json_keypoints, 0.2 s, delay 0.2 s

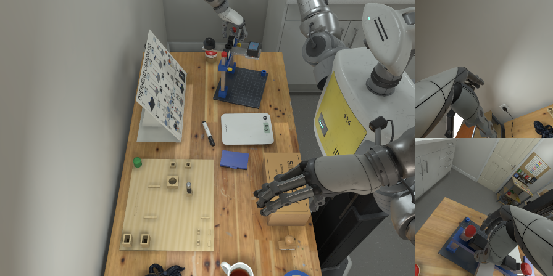R 264 -699 247, 8 -5 -100, -91 41 -9, 48, tips 13 19 134, 26 82 135, 7 82 135, -11 44 71. L 384 286 659, 49 3 -87, -87 -1 -49, 104, tips 9 10 133, 25 -112 135, 6 -113 135, -11 -113 131. Base. Camera 571 541 1229, -9 -58 -81, -99 16 0
{"right": {"points": [254.6, -693.4, 366.4, 294.9, -713.1, 250.0, 233.7, -685.1, 243.7], "thumb": [13.3, 18.6, 134.5], "index": [25.7, 82.4, 135.3], "middle": [6.8, 82.4, 135.1], "ring": [-11.0, 43.9, 70.9]}, "left": {"points": [325.8, 281.7, 763.8, 330.5, 285.1, 628.9, 438.4, 286.6, 689.4], "thumb": [8.8, 10.0, 133.1], "index": [24.9, -112.4, 134.8], "middle": [6.5, -112.6, 135.3], "ring": [-11.3, -113.2, 131.3]}, "base": [0.0, 0.0, 0.000]}

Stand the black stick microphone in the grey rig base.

{"right": {"points": [284.7, -632.1, 411.9, 326.0, -646.2, 295.1, 261.6, -626.3, 289.5], "thumb": [13.2, 18.3, 134.1], "index": [25.6, 82.2, 135.3], "middle": [6.4, 81.6, 135.1], "ring": [-11.1, 44.0, 70.7]}, "left": {"points": [325.2, 282.9, 763.7, 329.9, 286.1, 628.8, 437.8, 287.6, 689.4]}}
